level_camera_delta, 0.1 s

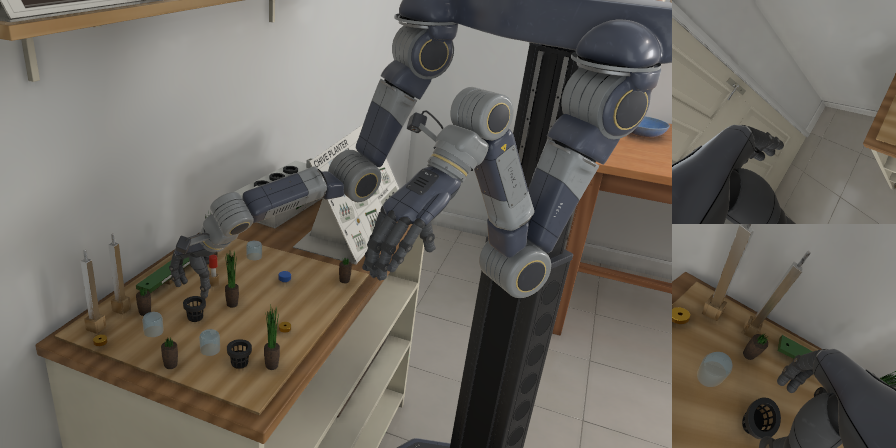R -276 741 1150, 0 100 0, -79 0 61, 58, tips 15 10 125, 24 84 126, 7 83 126, -10 40 66, -22 39 59. L 121 451 810, 0 100 0, 81 0 59, 96, tips 15 12 123, 21 -106 124, 4 -106 125, -13 -107 122, -28 -104 102. Base. Camera 835, 2 45 89, 100 -5 0

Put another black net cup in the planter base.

R500503501500500500501t500499500i500500500m500500500l500500500 L500500500
